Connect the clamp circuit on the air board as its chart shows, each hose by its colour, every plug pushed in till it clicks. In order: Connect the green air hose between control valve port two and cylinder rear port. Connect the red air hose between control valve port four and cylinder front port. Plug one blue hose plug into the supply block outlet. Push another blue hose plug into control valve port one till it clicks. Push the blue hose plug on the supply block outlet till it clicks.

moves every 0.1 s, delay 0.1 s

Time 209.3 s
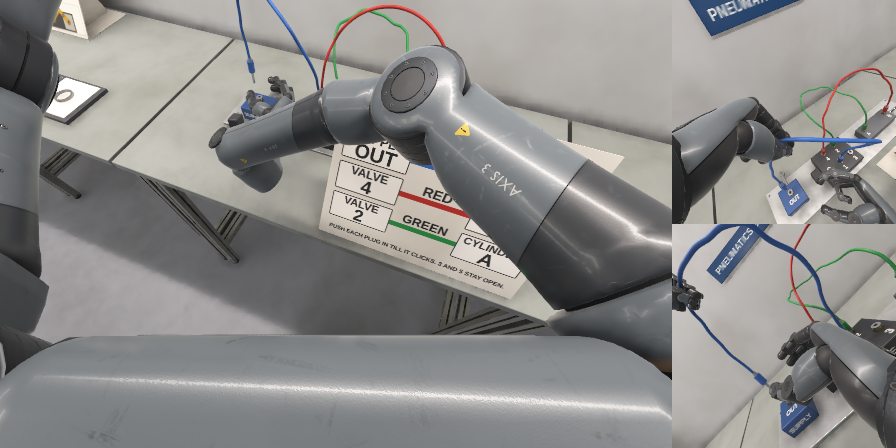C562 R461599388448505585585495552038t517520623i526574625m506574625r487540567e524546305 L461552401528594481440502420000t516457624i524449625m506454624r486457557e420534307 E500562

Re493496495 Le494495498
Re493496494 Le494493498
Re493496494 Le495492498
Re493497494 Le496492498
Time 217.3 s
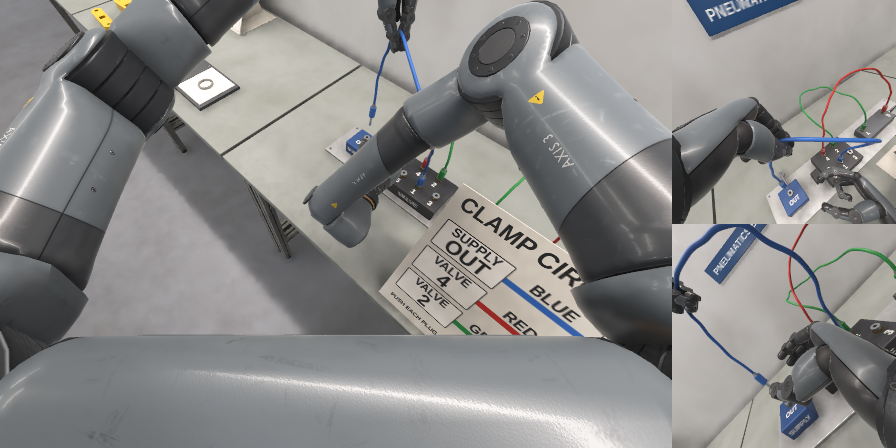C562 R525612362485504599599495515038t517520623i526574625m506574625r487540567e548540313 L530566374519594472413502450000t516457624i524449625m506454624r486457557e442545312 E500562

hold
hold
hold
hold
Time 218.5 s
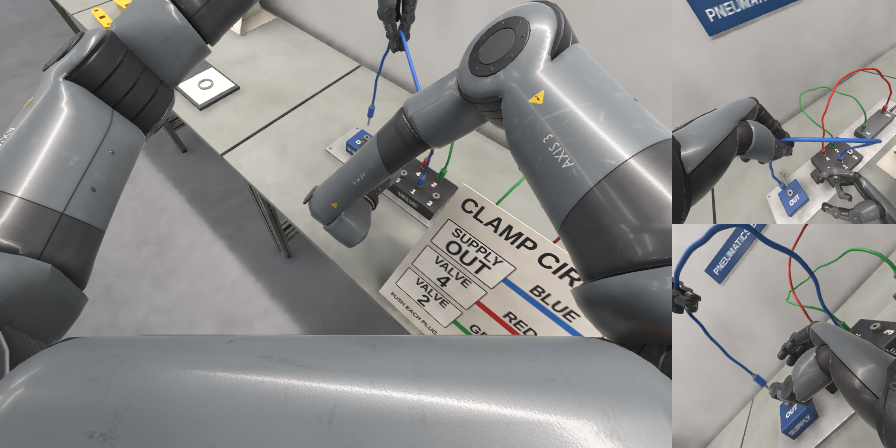C562 R525612362485504599599495515038t517520623i526574625m506574625r487540567e548540313 L530566374519594472413502450000t516457624i524449625m506454624r486457557e442545312 E500562

hold
R501503504500499500500t500499500i500501500m500501500 L500501500
R502506510500498500500t500498500i500502500m500502500e494500500 L501504500
R503510516500497499500t500497500i500503500m500503500e489501499 L501507500
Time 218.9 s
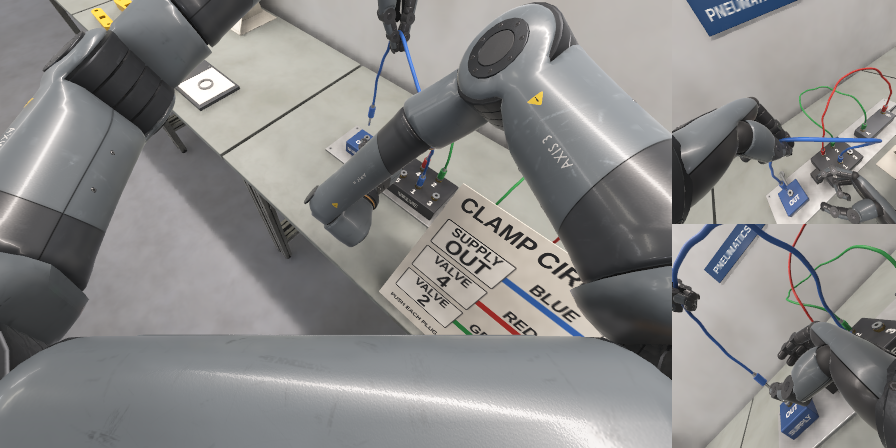C562 R526614365483504599598495517040t516519623i526575625m506575625r487540567e546540313 L530567375518594472413502450000t516457624i524449625m506454624r486457557e442545312 E500562

R502512520500496499500e489503499 L501509500
R502513522500495500500t500497500i500503500m500503500e494507499 L500511500e500504501
R502512522500496500500i500502500 L501511500e499505499
R501511522500497500500t500497500i500502500m500502500 L501511500
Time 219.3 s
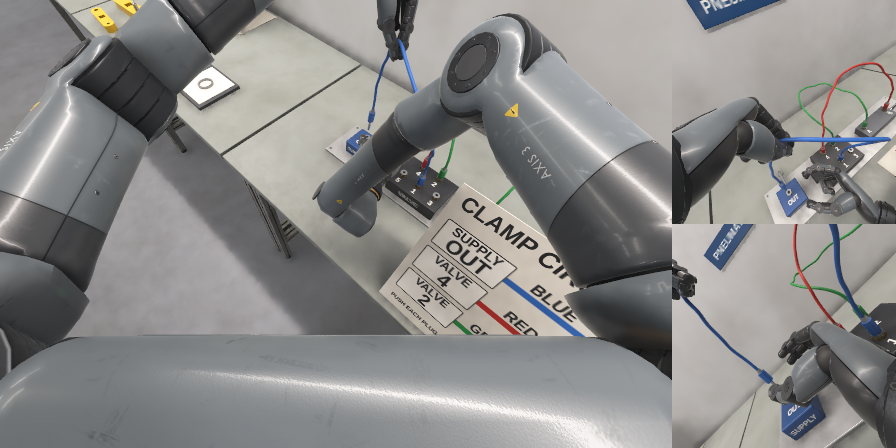C562 R527618373477503597597494523046t516516623i526578625m506578625r487540567e544542312 L530571375519594471413502450000t516457624i524449625m506454624r486457557e442547312 E500562

R498509523500498500500 L501511500
R496507522 L501508500
R495504519499499499500 L500504500
R496502514
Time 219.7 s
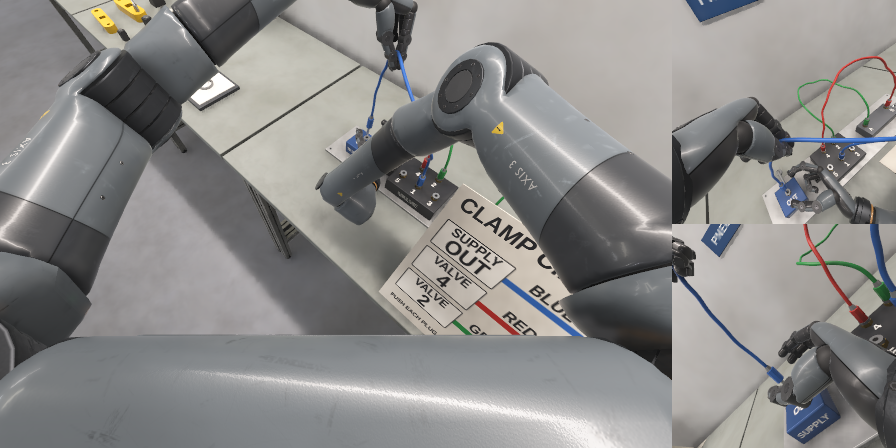C562 R525622384475503597597494525049t516514623i526579625m506580625r487540567e543548311 L531575375519594471413502450000t516457624i524449625m506454624r486457557e442549312 E500562

R497501509 L500500500
R499501504
hold
hold
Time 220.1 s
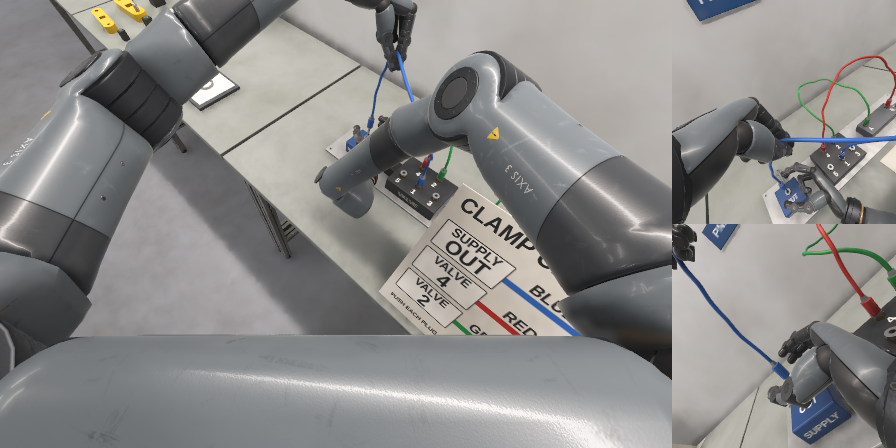C562 R524623387475504597596494526049t516514623i526579625m506580625r487540567e542549311 L531575375519594472413502450000t516457624i524449625m506454624r486457557e442549312 E500562

hold
hold
hold
hold
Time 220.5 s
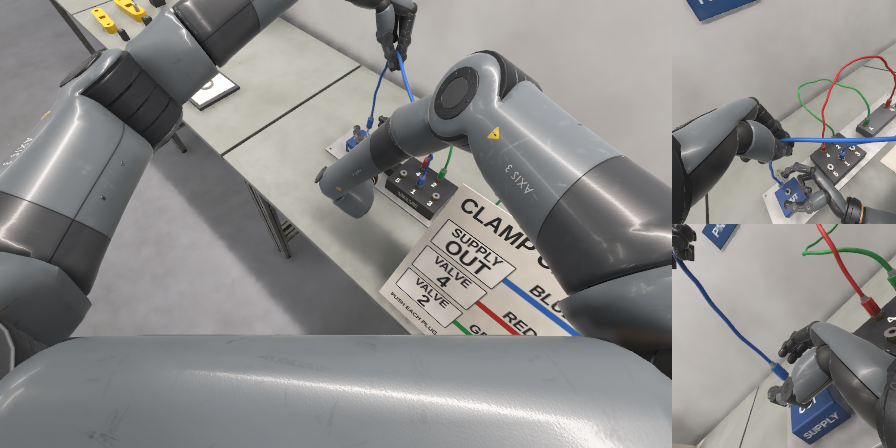C562 R524623387475504597596494526049t516514623i526579625m506580625r487540567e543549311 L531575375519594472413502450000t516457624i524449625m506454624r486457557e442549312 E500562

hold
hold
hold
L500500499
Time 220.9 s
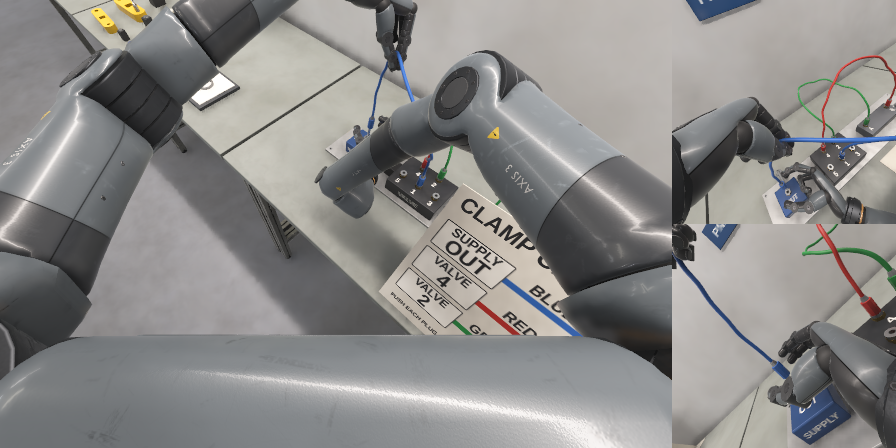C562 R524623387475504597596494526049t516514623i526579625m506580625r487540567e543549311 L531575375519594472413502450000t516457624i524449625m506454624r486457557e442549312 E500562

hold
L500501499
hold
L500501500
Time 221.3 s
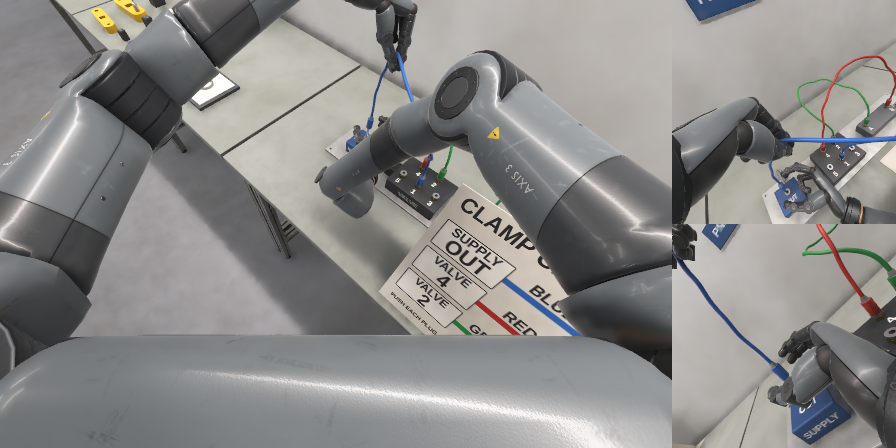C562 R524623387475504597596494526049t516514623i526579625m506580625r487540567e543549311 L531575375519594472413502450000t516457624i524449625m506454624r486457557e442550312 E500562

hold
L500501499
hold
hold
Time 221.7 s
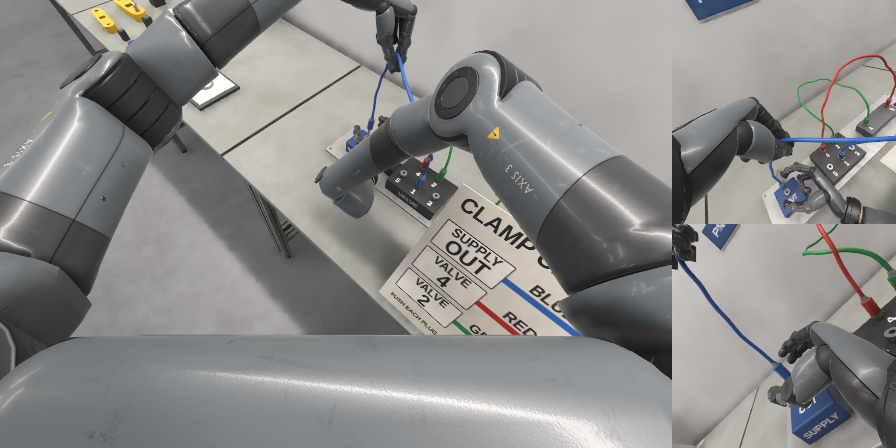C562 R524623387475504597596494526049t516514623i526579625m506580625r487540567e543549311 L531576374519594472413502450000t516457624i524449625m506454624r486457557e442550312 E500562

hold
hold
hold
hold
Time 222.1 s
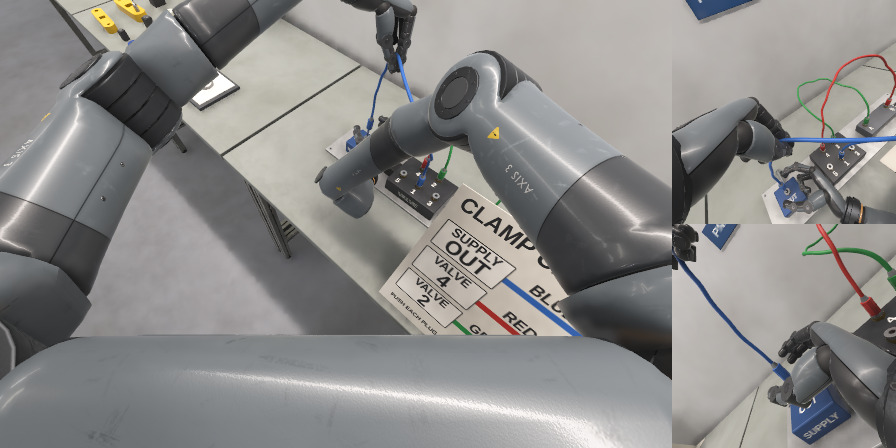C562 R524623387475504597596494526049t516514623i526579625m506580625r487540567e543549311 L531576374519594472413502450000t516457624i524449625m506454624r486457557e442550312 E500562

hold
L500501500
R500501500 L500502500
R500502500 L500503499
R500502500t500502500i500499500m500499500 L500504499
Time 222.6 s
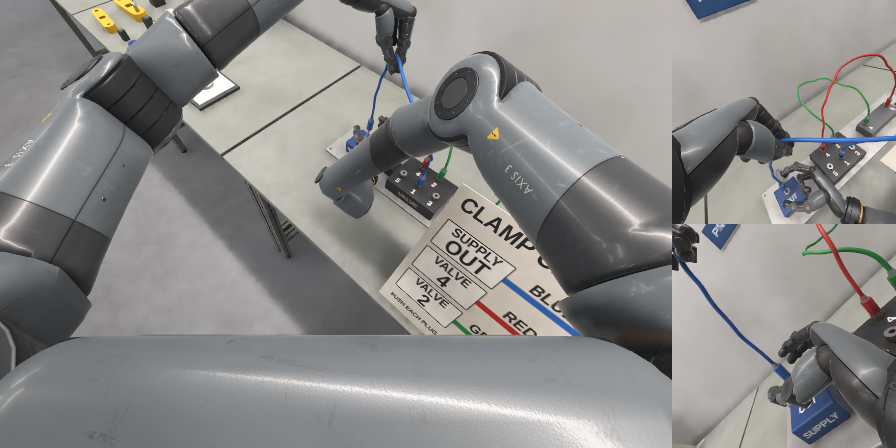C562 R524623387475504597596494526049t516514623i526579625m506580625r487540567e542550311 L531577374519594472413502450000t516457624i524449625m506454624r486457557e442550312 E500562

R500502501t500501500 L500504500
R499502501 L500504500
R499503501t501505500i500497500m500498500r500500499 L499504499
R500503500t500502500i500498500m500498500r500501500 L498504499
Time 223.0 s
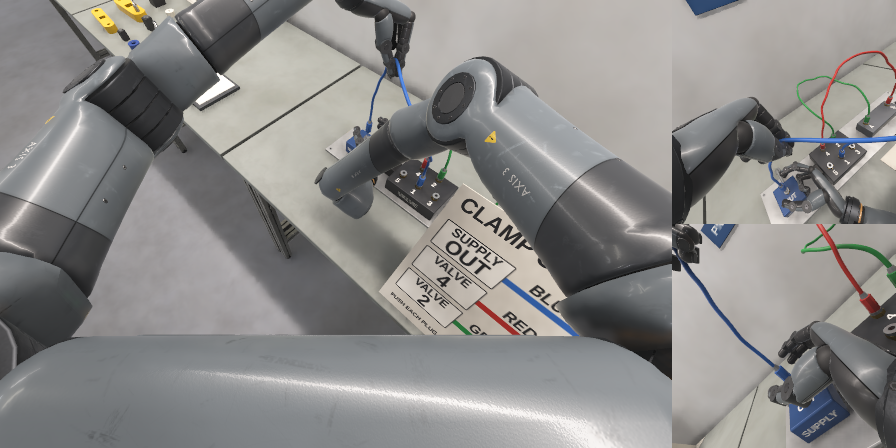C562 R524625387475504597596494526046t517516623i526578625m506578625r487540566e542551311 L530579374519594471413502450000t516457624i524449625m506454624r486457557e441551311 E500562

R500502500t500503500i500498500m500498500r500501500 L497503499
R500502501t500501500m500498500r500500501 L497504499
R500502501t500503500i500497500r500499500 L497504499
R501502500t500500501i500499500 L497503499
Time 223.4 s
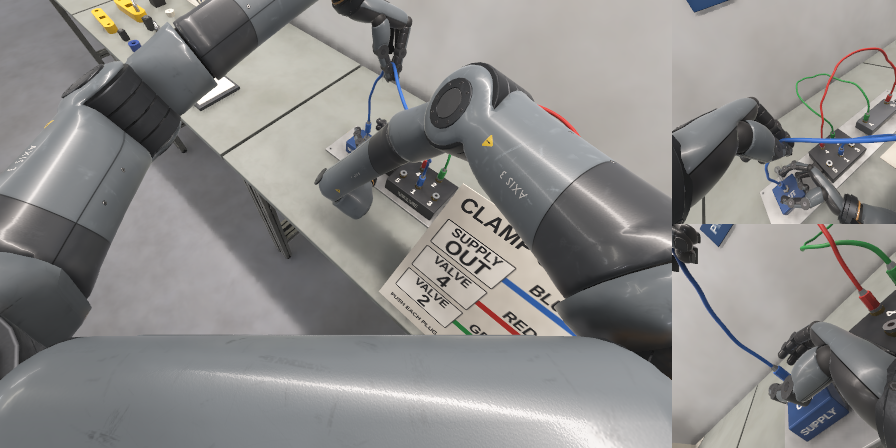C562 R524625387475504597596494526041t517519623i526576625m506576625r487540567e542552311 L529580374519594472413502450000t516457624i524449625m506454624r486457557e440553311 E500562

Rt500499500 L498502499
R500500500t500499500
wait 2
R500500501t500503500i500497500m500497500 L501499500
R499500502t500505499m500498499 L502499499
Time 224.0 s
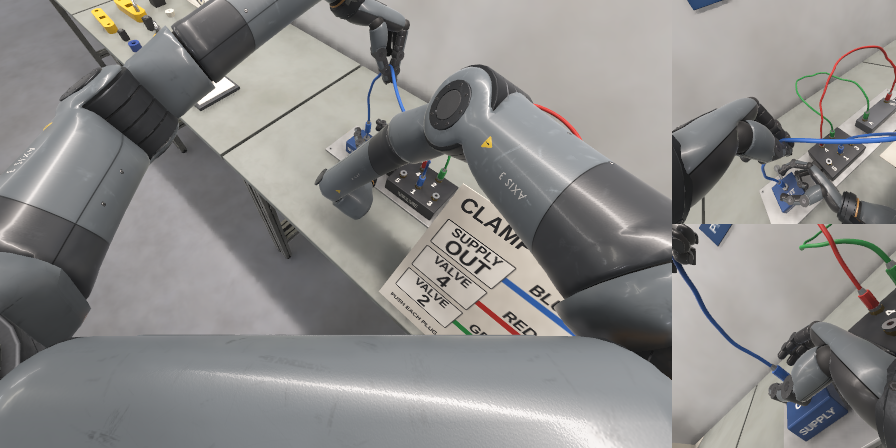C562 R524626388475504597596494526040t517518624i526575625m506575625r487540566e542553311 L529581374519594472413502450000t516457624i524449625m506454624r486457557e439553311 E500562

R499500502t500502500m500498500 L503499499
R500500502t500502500i500498500m500499500
R500500501t501511498i499493499m500494499r500501498 L501500500
Rt500501500i500497500m500498500r500500501
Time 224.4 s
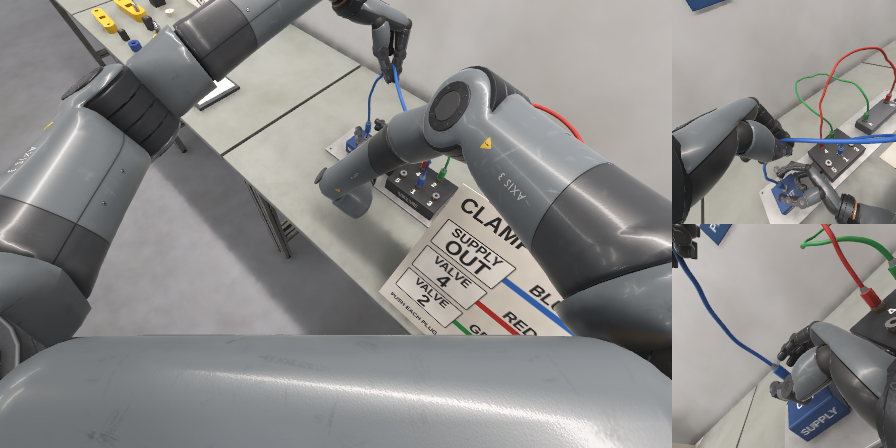C562 R524626388475504597596494526033t517522623i526571625m506573624r487540566e542553311 L530580374519594472413502450000t516457624i524449625m506454624r486457557e440553311 E500562

Rt500502500i500498500m500498500r500500501
Rt501509498i500494499m500495499r500500499
Rt500502501i500495500m500496501r500501500
Rt500501501i500496500m500496501r500500501
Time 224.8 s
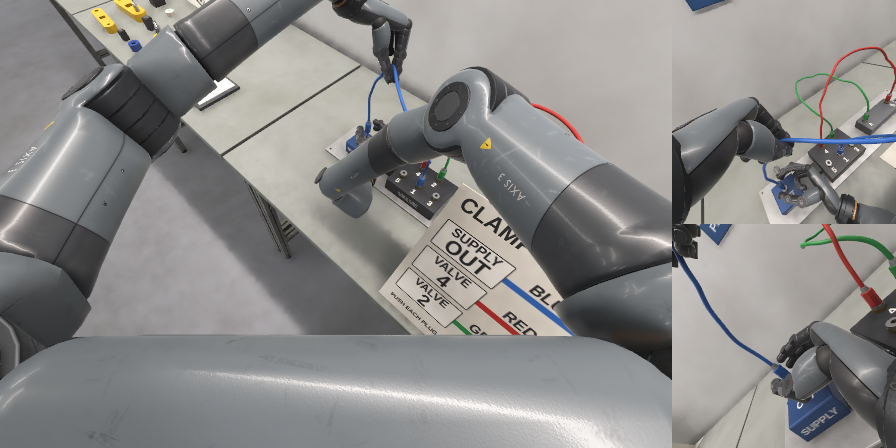C562 R524626388475504597596494526023t517528623i525567624m506569624r487540566e542553311 L530580374519594472413502450000t516457624i524449625m506454624r486457557e440553311 E500562

Rt499500502i500497501m500496501r500500501
Rt500503500i500495500m500494500
Rt500505500i500497500m500494500
Rt500506500i500501500m500494500
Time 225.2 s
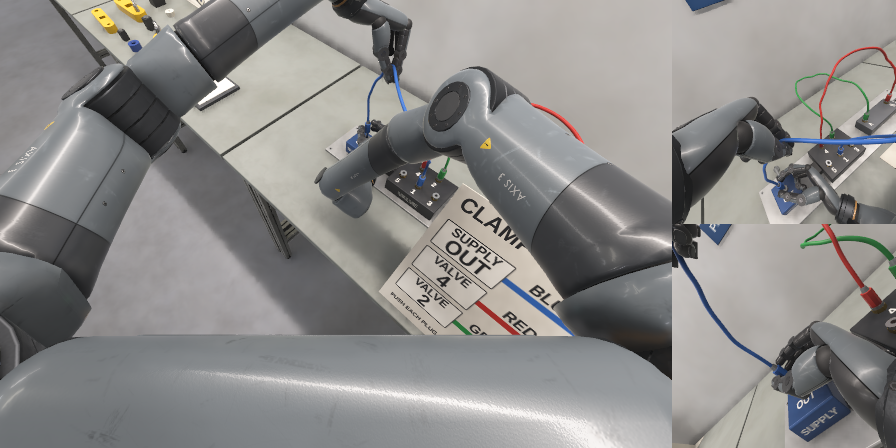C562 R524626388475504597596494526015t517530624i525562625m506562625r487540567e542553311 L530580374519594472413502450000t516457624i524449625m506454624r486457557e440553311 E500562

Rt500505499i500496499m500497499
Rt501515495i499490497m500492496r500500498
Rt503525489i499484494m500487492r500500497
Rt504529487i499484494m500486492r500500497
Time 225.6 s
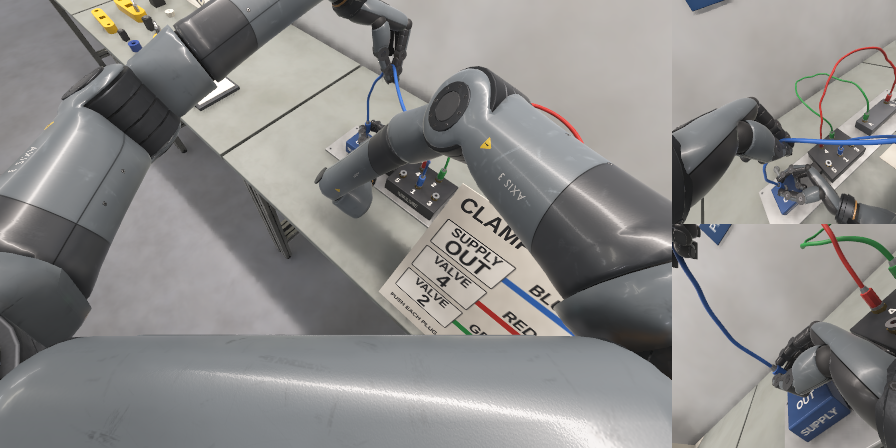C562 R524626388475504597596494526011t517533624i525560625m506560625r487541566e542553311 L530580374519594472413502450000t516457624i524449625m506454624r486457557e440553311 E500562

Ri499483494m500485493r500500497
Rr500500497
Rr500500497
Rr500500497
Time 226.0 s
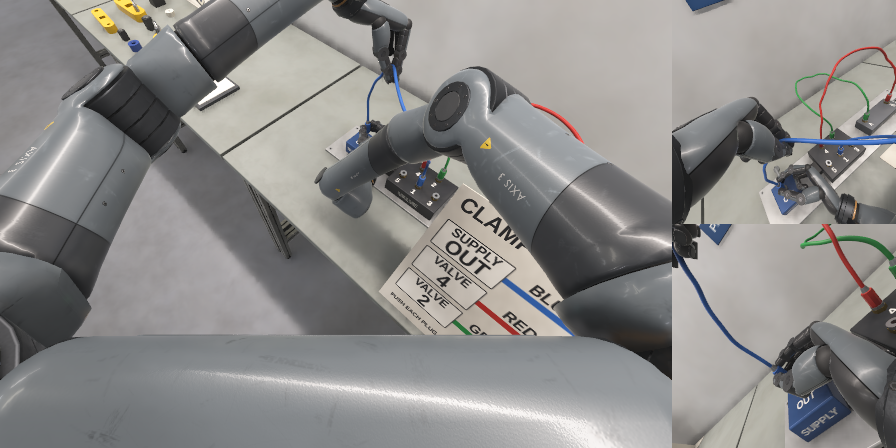C562 R524626388475504597596494526009t517534623i525559625m506559625r487541562e542553311 L530580374519594472413502450000t516457624i524449625m506454624r486457557e440553311 E500562

hold
R499500500r500501497
R498500501
hold
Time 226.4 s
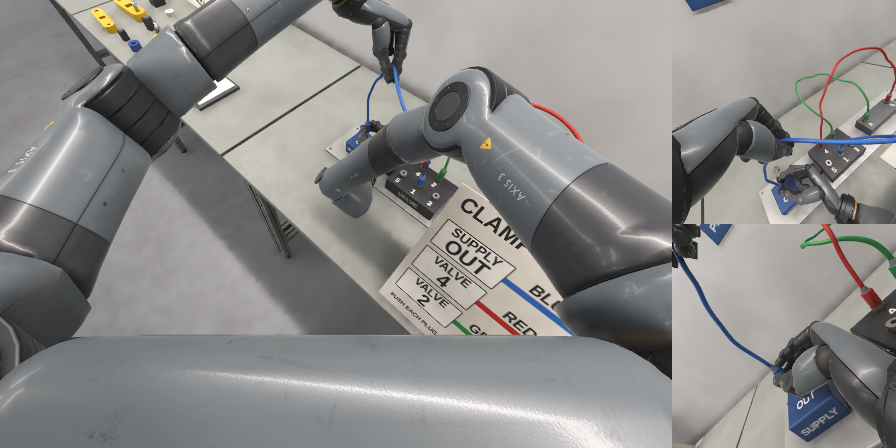C562 R524626388475504597596494526009t517534623i525559625m506559625r487541559e542553311 L530580374519594472413502450000t516457624i524449625m506454624r486457557e440553311 E500562

R499500500r500501499 L499500500
L499500500
hold
R499500500500500501500
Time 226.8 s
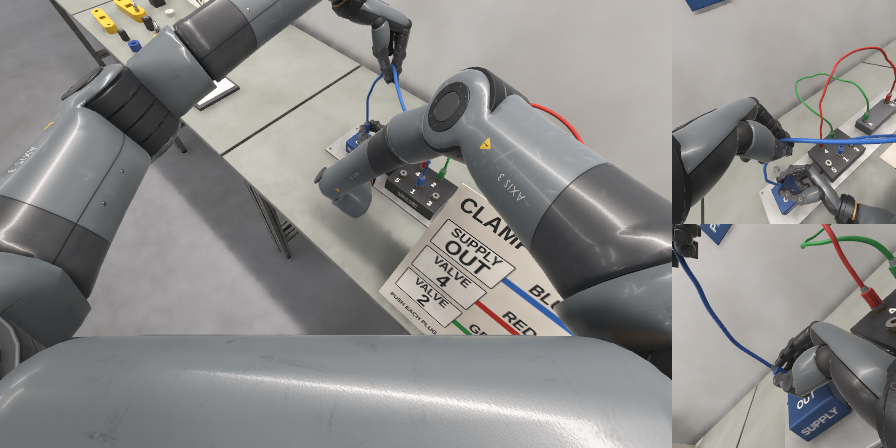C562 R524626389475504597596494525009t517534623i525559625m506559625r486542557e542553311 L529580374519594472413502450000t516457624i524449625m506454624r486457557e440553311 E500562

R500501500500500502500
R501501499499500503500
R502501499498500504500
R502501499499500503500
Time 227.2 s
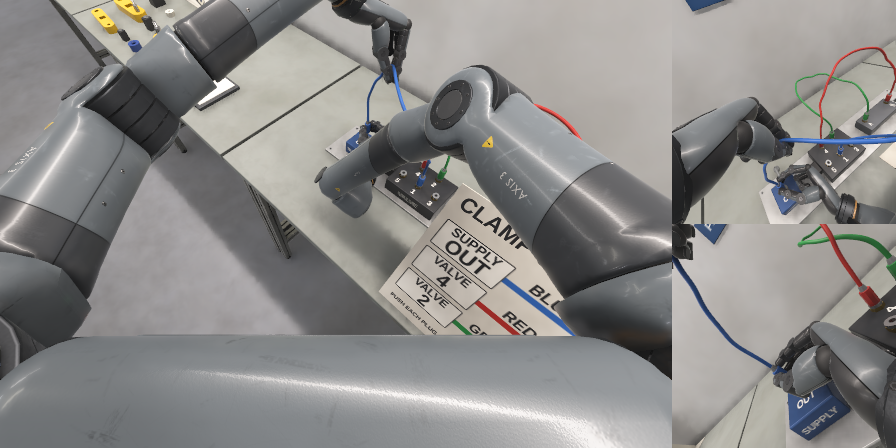C562 R524626388475504597597498526009t517534623i525559625m506559625r486542557e543552311 L529580374519594472413502450000t516457624i524449625m506454624r486457557e440553311 E500562

hold
hold
R500501499499500500500
R500504500496500500500 L500502500
R500507500493500499500 L500505500
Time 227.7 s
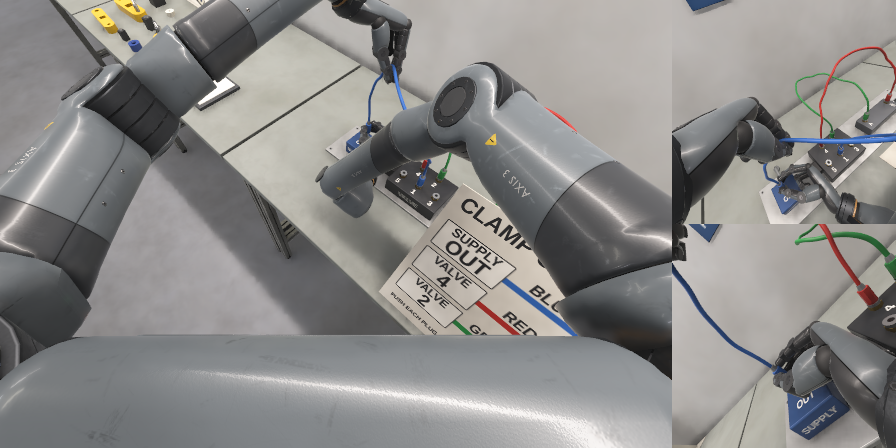C562 R525626388474504597597499526009t517534623i525559625m506559625r486542557e543552311 L529580374519594472413502450000t516457624i524449625m506454624r486457557e440553311 E500562

R500510499493500498500 L500506500
R500510500494500498500t503521492i499487495m500489494 L500505501
R500504500t501507498i500496499m500496498 L500503501
R501500500497500500500t499500500i500501500m500501500
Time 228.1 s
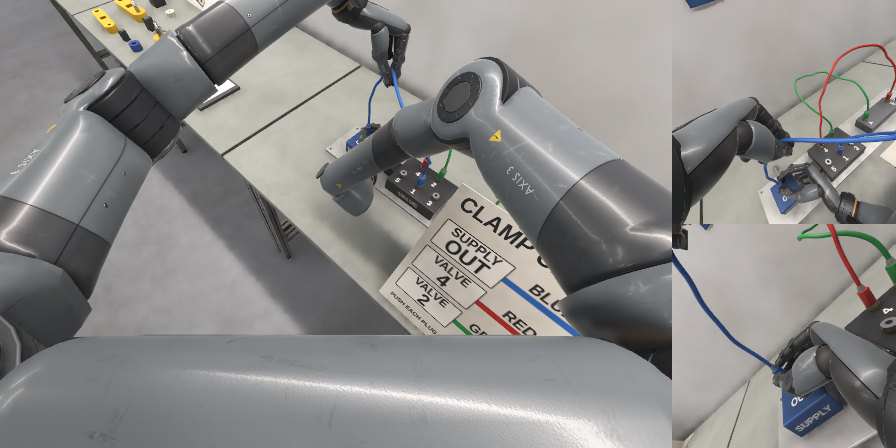C562 R525628389475512596597499525009t518534623i525559625m506559625r486542557e544551312 L529582374519594472413502450000t516457624i524449625m506454624r486457557e440554312 E500562

R501498501t499499500i500501500m500502500
R500497501499500500500t499499500i500502500m500502500
R500494501495500498500t500499500i500502500m500503500
R500491502490500497500t500495500i501506500m500505500r500499502
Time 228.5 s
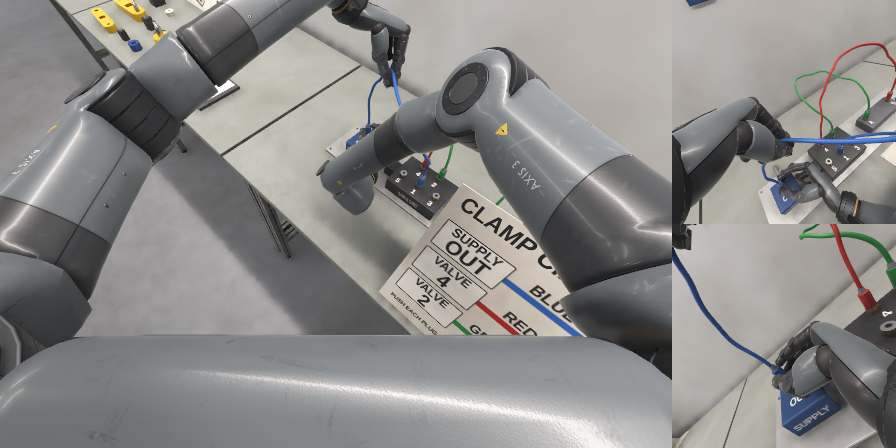C562 R525628388475515596597500526013t517531624i525561625m506561625r486542557e545549312 L529583374519594472413502450000t516457624i524449625m506454624r486457557e440554311 E500562

R500490503488500497500i500505500r500499505
R500490502489500497500i500503500r500498506
R500493501493500498500t500500499r500499506
Rt500501500r500499505
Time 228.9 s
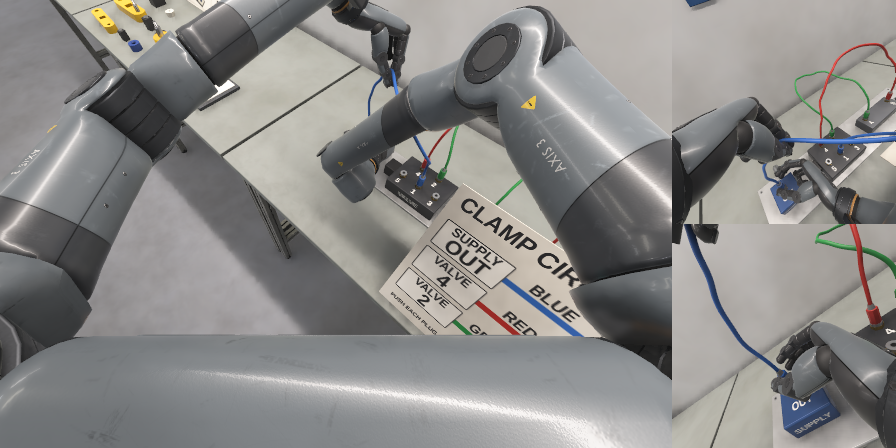C562 R525624389476531592597500526023t517527624i525567625m506566625r487541561e547539313 L529583374519594472413502450000t516457624i524449625m506454624r486457557e440554311 E500562

Ri500499499
hold
Rt500501500m500499500
R499500499
R498500499t500503500i500498501m500496500
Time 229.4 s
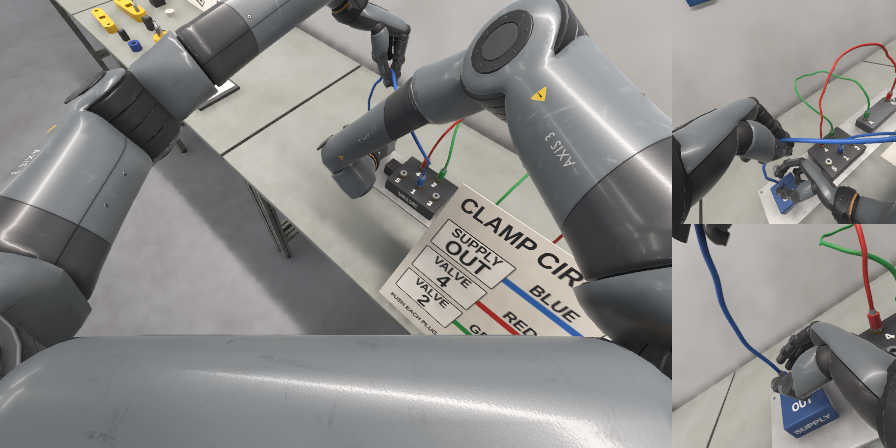C562 R524624389476533591597500526021t517528624i525565624m506565625r487540566e548538313 L529583374519594472413502450000t516457624i524449625m506454624r486457557e440554311 E500562

Rt500505500i500496500m500494499
Ri500495500m500494500
Rt500505500i499494500m500495500
Rt500504500m500500499
